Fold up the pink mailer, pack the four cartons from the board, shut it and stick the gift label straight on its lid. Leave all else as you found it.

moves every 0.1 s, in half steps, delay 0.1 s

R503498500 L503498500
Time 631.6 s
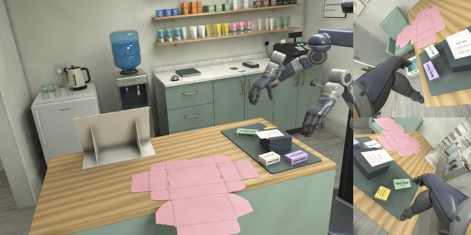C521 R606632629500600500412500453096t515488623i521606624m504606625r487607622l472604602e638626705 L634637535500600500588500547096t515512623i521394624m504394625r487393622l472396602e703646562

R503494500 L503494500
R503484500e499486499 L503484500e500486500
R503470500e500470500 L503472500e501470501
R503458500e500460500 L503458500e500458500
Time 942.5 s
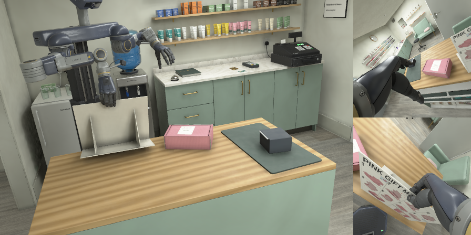C521 R413610591490596524535526410000t516539624i521550626m504550625r487549622l473548609e337558568 L475583680518594471449534579096t515512623i521396625m504394626r487394621l473399604e441548793

R503518481507500501500
R505516467509500502500
R508516464510500504500
R507516466510500504500
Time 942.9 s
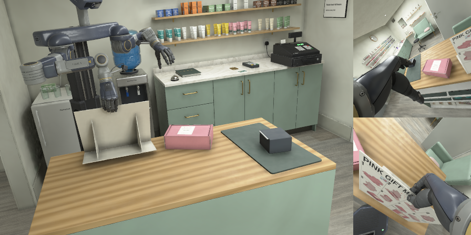C521 R415615586489595529535531411000t516538624i521550626m504550625r487549622l473548609e336560569 L475583680518594471449534579096t515512623i521396625m504394626r487394621l473399604e441548793

R507514468509500505500
R506514473507502504500t502529486i498480490m500496498r501497499
R503508484504500501500t500511496i499493497m500499499r500499500l500499500
Rt500499500i500501500m500501500r500501500l500501500
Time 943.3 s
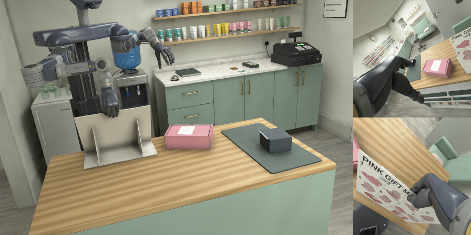C521 R417619579486592536533538414000t516538624i521550626m504550625r487549622l472549609e337563569 L475583680518594471449534579096t515512623i521396625m504394626r487394621l473399604e441548793

Rt500498500i500502500m500502500r500502499l500502500
Rt500497500i500503500m500503500r500504500l500503500
Rt500497500i500504500m500504500r500504500l500504500
Rt500489500i500517500m500513500r500516501l500519501
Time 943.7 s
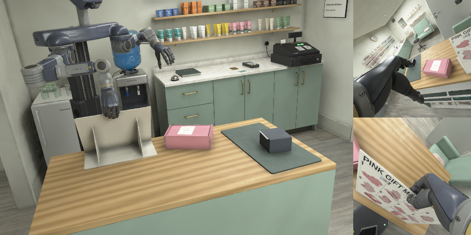C521 R417619578486592536534539414002t515536624i521553626m504553625r487551622l472551609e337563569 L475583680518594471449534579096t515512623i521396625m504394626r487394621l473399604e441548794

Rt500485500i500521499m500516500r500519500l500521500
Rt500490500i500516499m500515500l501513500
Ri500506499r500508499l501507499
Ri500499500l500504499
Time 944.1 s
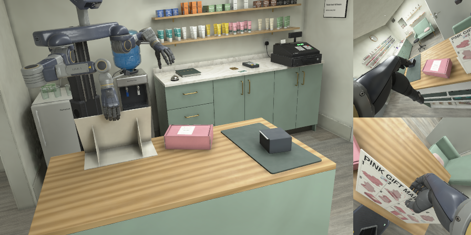C521 R417619579486592536534539414033t515523624i521573625m504568625r487570622l472570610e337563569 L475583680518594471449534579096t515512623i521396625m504394626r487394621l473399604e441548793

hold
Rl500502500
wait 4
R497498500
hold
hold
hold
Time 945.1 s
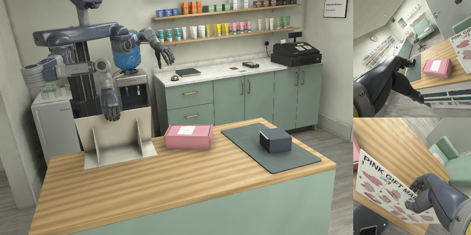C521 R417619578486592536534539414034t515522624i521572625m504572625r487572622l473574609e337563569 L475583680518594471449534579096t515512623i521396625m504394626r487394621l473399604e441548793

R501476487t500494500i500506500m500506500r500506500l500506500
R504452474e506468497
R506444470
R503442473501500501500t500496500i500503500m500503500r500503500l500503500
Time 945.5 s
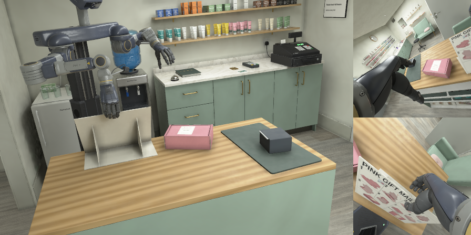C521 R417613575486592536534539414044t515517624i521577625m504577625r487577622l473579609e337560569 L475583680518594471449534579096t515512623i521396625m504394626r487394621l473399604e441548793

R492440488t500489500i500510500m500510500r500510500l500510500
R478440504t500482500i500518500m500518500r500518500l500513498
R461444522t500476499i500520500m500524500r500522500l500516495
R451450539t500480499i500519499m500520500r500520500l500512495e465472506
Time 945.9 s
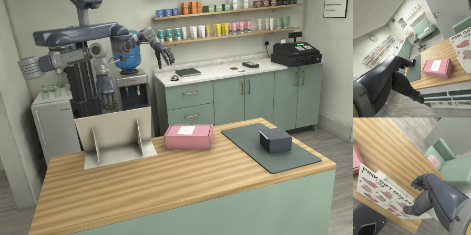C521 R415600573485592537533539414072t515504625i521591626m504591625r487591622l473591609e336554568 L475583680518594471449534579096t515512623i521396625m504394626r487394621l473399604e441548793

R447456547e464474508
R448456545l499507496e458462511
R448456545l499505497e454450515
R451460542e463464515
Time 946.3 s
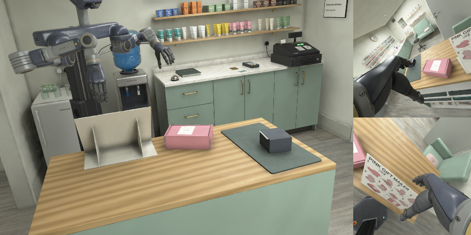C521 R404590582486592536534539414096t515488623i521606624m504606625r487607622l473600604e327547570 L475583680518594471449534579096t515512623i521396625m504394626r487394621l473399604e441548794

R470476527e479484508
R489492509
hold
hold
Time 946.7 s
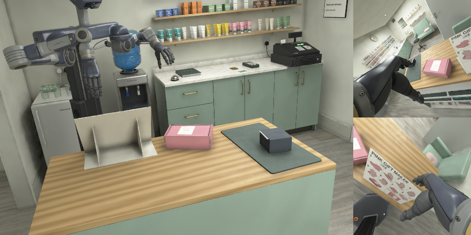C521 R398586587485592536534539414096t515488623i521606624m504606625r487607622l472601604e321542572 L475583680518594471449534579096t515512623i521396625m504394626r487394621l473399604e441548793

hold
hold
R497498503
hold
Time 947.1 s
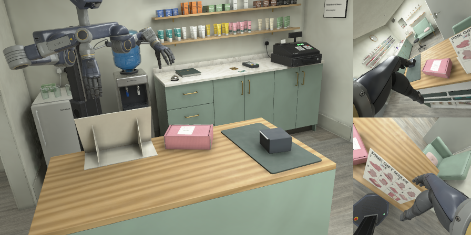C521 R399586587485592537533540415096t515488623i521606624m504606625r487607622l472601604e322542572 L475583680518594471449534579096t515512623i521396625m504394626r487394621l473399604e441548793

hold
hold
hold
hold
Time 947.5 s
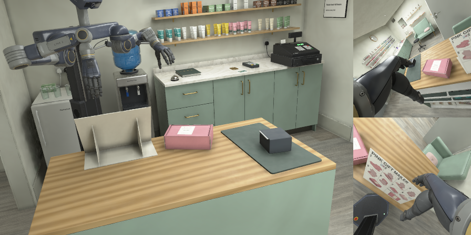C521 R399586587485592537533540415096t515488623i521606624m504606625r487607622l472601604e322542572 L475583680518594471449534579096t515512623i521396625m504394626r487394621l473399604e441548793

hold
hold
hold
hold
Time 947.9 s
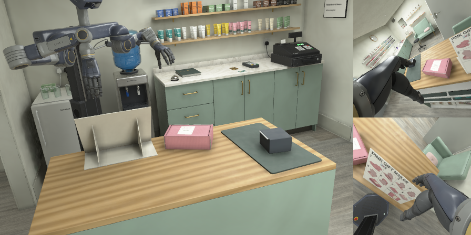C521 R399586587485592537533540415096t515488623i521606624m504606625r487607622l472601604e322542572 L475583680518594471449534579096t515512623i521396625m504394626r487394621l473399604e441548793

done
